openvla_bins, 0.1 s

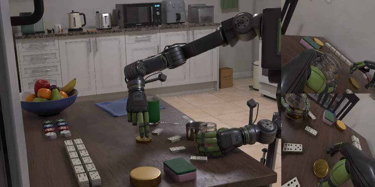R 10 130 1420, 5 97 24, 6 24 -97, 76, tips 15 1 125, 24 92 126, 6 92 125, -10 40 66, -22 39 59. L 194 148 1309, -87 12 48, 47 -11 88, 34, tips 16 -13 123, 25 -66 124, 10 -59 127, -12 -67 121, -27 -75 109. Camera 507, -4 -97 -24

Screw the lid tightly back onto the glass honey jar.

128 128 128 128 128 128 202 128 128 128 128 128 128 128 128 128 128 128 128 128 128 128 128 128 128 128 128 128 51 128 128 128 128 128 128 128 128 128 128 128 128 128 128 128
